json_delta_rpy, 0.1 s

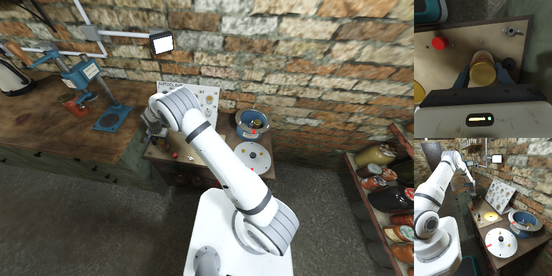R 407 539 69, 0 0 -100, -2 100 0, 54. Camera -5 165 789, 57 12 -82, 21 -98 0

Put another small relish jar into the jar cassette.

{"arm": {"position": {"x": -0.1, "y": -0.3, "z": 2.0}, "grip": 0.41}}
